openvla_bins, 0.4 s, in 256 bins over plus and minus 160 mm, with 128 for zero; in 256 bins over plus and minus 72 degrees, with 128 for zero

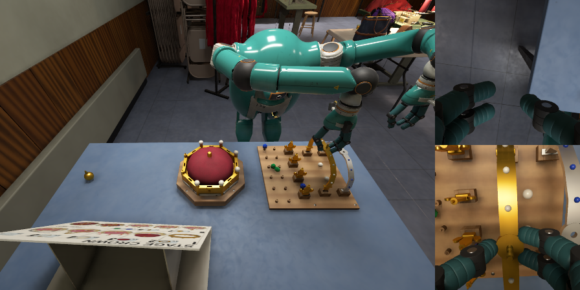R 369 8 662, 1 72 70, 100 0 -2, 17, tips 0 -17 145, 12 17 147, -12 16 146. L 652 -76 707, 2 72 69, -100 7 -5, 23, tips 0 20 145, 12 -19 147, -12 -19 146. Base. Camera 1421, -2 -72 -70

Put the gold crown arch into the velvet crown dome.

79 102 106 128 128 128 3 128 130 127 128 127 127 128 127 127 128 128 128 128 128 128 45 128 128 128 128 128 128 128 128 128 128 128 128
